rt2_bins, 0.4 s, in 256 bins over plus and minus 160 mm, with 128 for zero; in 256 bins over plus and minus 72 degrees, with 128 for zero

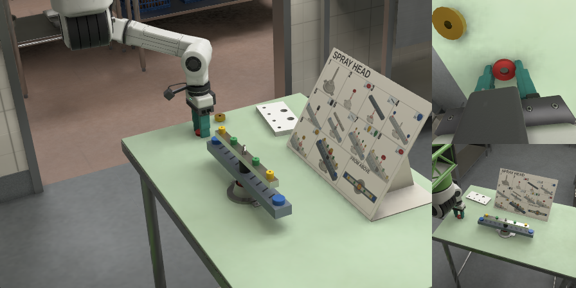R 652 141 13, 0 0 -100, 0 -100 0, 39. Base. Camera -1 -1540 935, 34 81 -47, 91 -41 -6

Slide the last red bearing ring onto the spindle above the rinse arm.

0 129 116 160 128 128 128 180 128 128 128
